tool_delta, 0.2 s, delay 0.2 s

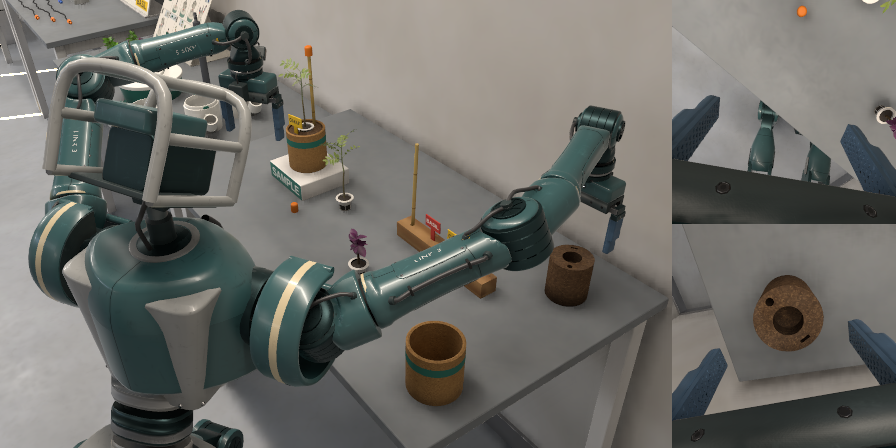R 405 721 992, -1 100 0, -59 0 81, 110. L -202 611 1247, 0 100 0, 89 0 -45, 110. Base. Camera 1675, -3 57 82, 100 5 0

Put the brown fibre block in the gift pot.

R500505535500500500487 B500500500
